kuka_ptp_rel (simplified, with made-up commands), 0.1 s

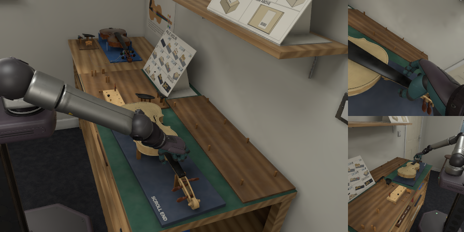R joints 88 65 61 93 -29 23 -33, 514 -314 98, 11 15 -98, 99 1 12, 44, tips 15 17 124, 23 76 125, 6 76 125, -10 40 66, -21 39 60. Torso joints 708. Base. Camera 159 -1068 775, 36 78 -52, 92 -37 8

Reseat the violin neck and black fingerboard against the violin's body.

GRIP(44.4)
